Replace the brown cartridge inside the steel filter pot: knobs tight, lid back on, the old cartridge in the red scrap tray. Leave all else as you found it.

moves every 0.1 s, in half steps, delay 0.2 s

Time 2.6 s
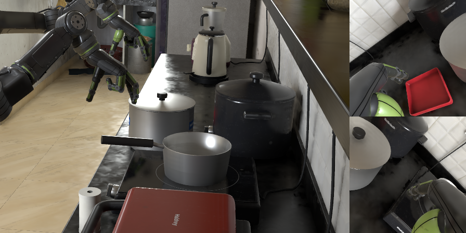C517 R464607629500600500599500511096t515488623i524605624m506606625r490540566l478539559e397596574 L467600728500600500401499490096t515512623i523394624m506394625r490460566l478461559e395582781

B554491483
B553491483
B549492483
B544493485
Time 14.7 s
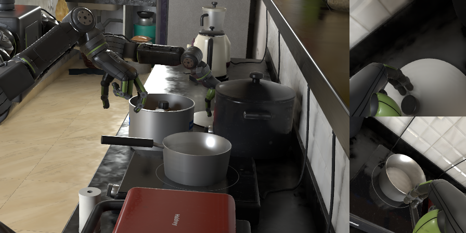C517 R471601596500600500598500482063t515508624i523586626m506586625r490540566l479539559e404585545 L544651747500600499400500490046t515484625i524423626m507423625r490459564l478461559e447601770

L498428501r500501501
L497404500
L495390496500502500500
L490390493500508500500
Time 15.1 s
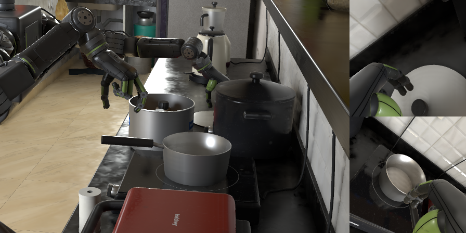C517 R471601596500600500598500482063t515508624i523586626m506586625r490540566l479539559e404585545 L544637747500600499400500490045t515483625i524423626m507423625r490460566l479461560e448596772

L473402470500530500500
L454422445500552500500e493472520
L435456424500570500500
L425484411500584500500
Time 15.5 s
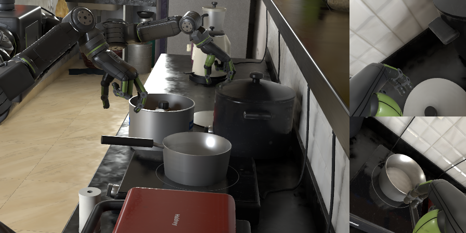C517 R471601596500600500598500482063t515508624i523586626m506586625r490540566l479539559e404585545 L540619742500600500400500505045t515483625i524423626m507423625r490460566l479461560e448590773

L423502405501590502500
L425502404501590502500
L428502401498590501500
L429502403498590501500
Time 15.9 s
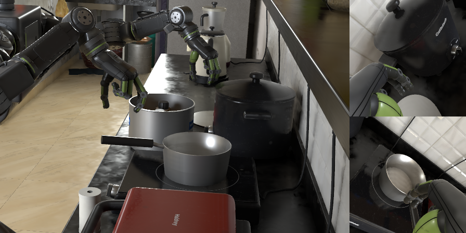C517 R471601596500600500598500482063t515508624i523586626m506586625r490540566l479539559e404585545 L525615724500600501421500561045t515483625i524423626m507423625r490460566l479461560e446590777

L431504402498592501500
L435504401500592503500
L443504400501590502500
L452502403500588500500e540484410
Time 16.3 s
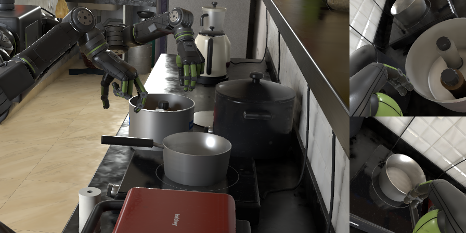C517 R471601596500600500598500482063t515508624i523586626m506586625r490540566l479539559e404585545 L510616703501600500476500597045t515483625i524423626m507423625r490460566l479461560e450593770

L467500412498578501500
L479500426501566502500
L485500446501548502500
L490498467500532500500
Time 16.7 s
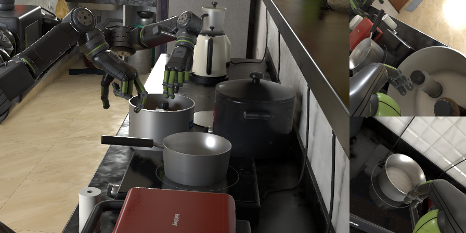C517 R471602596500600500598500482063t515508624i523586626m506586625r490540566l479539559e404585545 L502616683500600500536500593045t515483625i524423626m507423625r490460566l479461560e458590751

L495498486499516498500
hold
L498498504500500500500
hold
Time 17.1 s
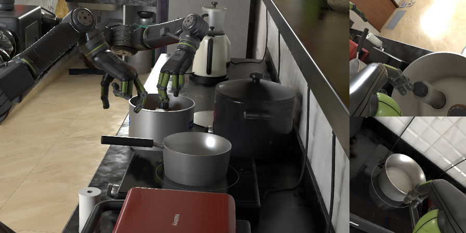C517 R471602596500600500598500482063t515508624i523586626m506586625r490540566l479539559e404585545 L501616676501600500554499584045t515483625i524423626m507423625r490460566l479461560e461587739

hold
L492500516500506500500t500499500i500501500e498494514
L486502535500514500500t500492499i499504499m500504499r500500499l500500499e499486528
L481504562500522500500t500499500i500501500m500501500r500500501l500501500e495484546
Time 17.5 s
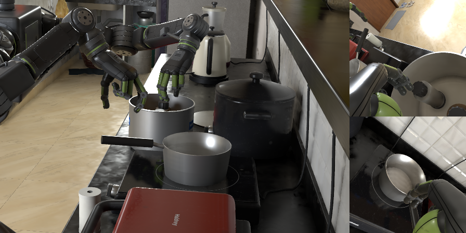C517 R471602596500600500598500482063t515508624i523586626m506586625r490540566l479539559e404585545 L500616677500600501556499583045t515483625i524423626m507423625r490460566l479461560e460587740

L477510575498528501500t500489498i499506499m500505499r500500499l500500499e493496548
L478528561498524501500t499502500i500500501m500500501r500500501l500500501e490514537
L486544535498516501500i500499500
L494546515
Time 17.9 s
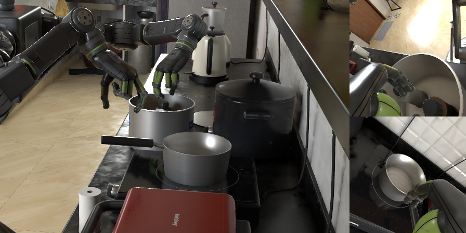C517 R471601596500600500598500482063t515508624i523586626m506586625r490540566l479539559e404586545 L497618689500600500568500573034t515476624i523428625m506427625r490460565l479461559e459585748

L496536505m500499500
L497520502
hold
hold
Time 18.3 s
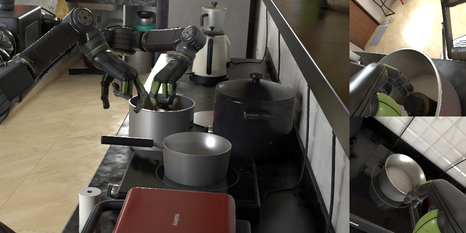C517 R471602596500600500598500482063t515508624i523586626m506586625r490540566l479539559e404585545 L496627692500600499571501570041t515481624i523425625m507425626r490460566l478461560e458590751

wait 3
L498496501502500499500t500488500i500511500m500513500
L498496504502498499500
L498496504500492500500t500489500i500512500m500513499
L497498502500484500500t501499500i500501500m500502499
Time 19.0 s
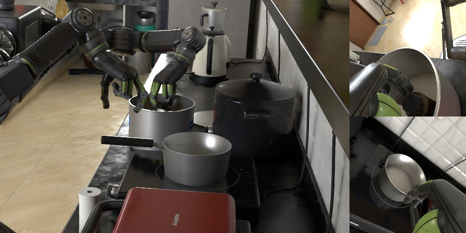C517 R471601596500600500598500482063t515508624i523586626m506586625r490540566l479539559e404585545 L496628692500600500571500570035t515478624i524428625m507428626r490460566l478461560e458591751

L497498502500468500500t502491497i499504498m499505497r500500498l500500499
L498498504500450500500t503482494i499507497m499508496r500500497l501500497
L500498503499424498500t504476492i499509497m499511495r500500497e472512569
L497498502499404498500t504478493i499510497r500500497l501499497
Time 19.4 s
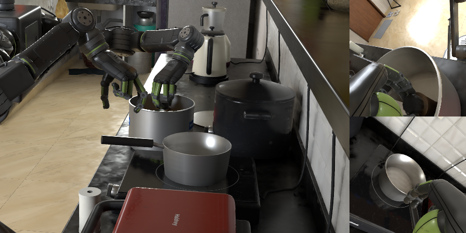C517 R471602596500600500598500482063t515508624i523586626m506586625r490540566l479539559e404585545 L496627692500600501562499579026t513475625i524434625m507435626r490460566l478461560e457592754

L497496502499398498500i498510497r500500497
L497496502499398498500r500500497l501500498
L497496500499400498500r500500497l500500498
L497496500496402498500
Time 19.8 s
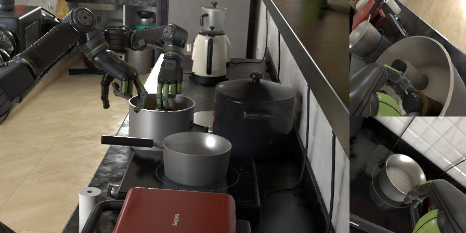C517 R471601596500600500598500482063t515508624i523586626m506586625r490540566l479539559e404586545 L496628693500600501502499600023t514473624i524434625m506436625r490460562l479460556e450594769

L497496500498402497500m500510496r500499497l500500498e490504513
L496496498499402498500
L498496497499400498500l500499498
L498496497499396498500
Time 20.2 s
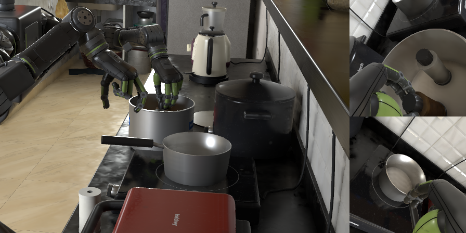C517 R471601596500600500598500482063t515508624i523586626m506586625r490540566l479539559e404585545 L496628693500600501429499570023t514473624i523434625m506436625r490460558l479460553e445594776

L498496497499394498500r500499499
L499496496500392500500
L499496496500392500500r499499499l500499499e544486409
L499496496502394499500e545446414
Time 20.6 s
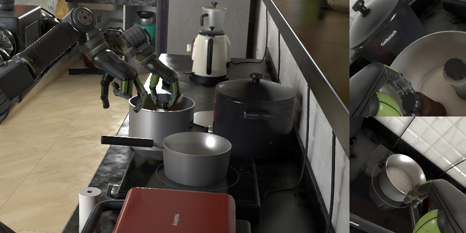C517 R471601596500600500598500482063t515508624i523586626m506586625r490540566l479539559e404585545 L495628693500600500401500511023t514473624i523434625m506436625r490459557l478459552e450596768

L499496496502394499500e542412416
L500496497502392499500r500499499e533392418
Re500502500 L500496500502392499500e521390414
L500496500501392502500e511412414
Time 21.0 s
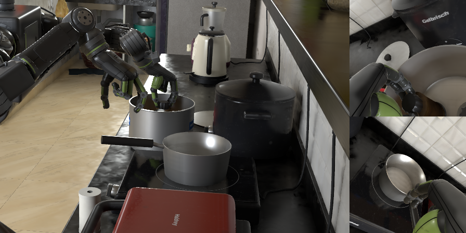C517 R471601596500600500598500482063t515508624i523586626m506586625r490540566l479539559e404585545 L495628693500600499422499438023t513473624i523434625m506435625r490458556l478458551e458587751

L501496502500392500500e503438420
L501496502500392500500e499460426
L501496502500406500500e495474444
L500496503500432500500e497484460
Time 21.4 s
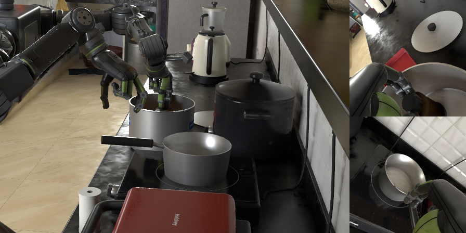C517 R471601595500600500598500482063t515508624i523586626m506586625r490540566l479539559e404586546 L495628692500600500489500401023t513473624i523434625m506435625r490457556l478458551e461569735

L500496503500454500500e492466463
L500496503500474500500e490462470
hold
L501496504500498500500
